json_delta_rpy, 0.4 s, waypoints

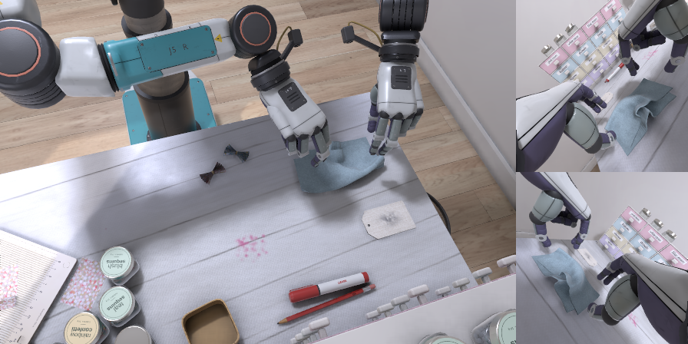R 503 216 818, 23 10 -97, 90 37 25, 46, tips 15 17 122, 24 79 123, 6 78 123, -9 31 78, -18 32 71. L 511 351 813, 25 -9 -96, -91 31 -26, 46, tips 15 -17 122, 24 -78 123, 6 -78 123, -9 -31 78, -18 -33 70. Camera 823 -4 1405, -45 18 -88, 30 95 5

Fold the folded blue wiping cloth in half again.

{"right": {"position": {"x": -4.3, "y": 31.6, "z": -23.0}, "rotation": {"roll": 3.0, "pitch": -6.3, "yaw": 2.3}, "grip": 0.53, "thumb": {"thumb_x": 0.1, "thumb_y": -1.3, "thumb_z": 0.0}, "index": {"index_x": 0.0, "index_y": 0.8, "index_z": -0.1}, "middle": {"middle_x": 0.0, "middle_y": 0.7, "middle_z": -0.1}, "ring": {"ring_x": 0.0, "ring_y": -0.3, "ring_z": -0.5}, "little": {"little_x": 0.4, "little_y": 0.3, "little_z": 0.5}}, "left": {"position": {"x": 5.2, "y": -20.9, "z": -21.2}, "rotation": {"roll": -1.6, "pitch": -6.5, "yaw": -3.4}, "grip": 0.54, "thumb": {"thumb_x": 0.1, "thumb_y": 2.6, "thumb_z": 0.0}, "index": {"index_x": 0.0, "index_y": -0.9, "index_z": 0.0}, "middle": {"middle_x": 0.0, "middle_y": -1.8, "middle_z": 0.0}, "ring": {"ring_x": -0.1, "ring_y": -0.2, "ring_z": -0.8}, "little": {"little_x": 1.0, "little_y": 0.5, "little_z": 0.3}}}
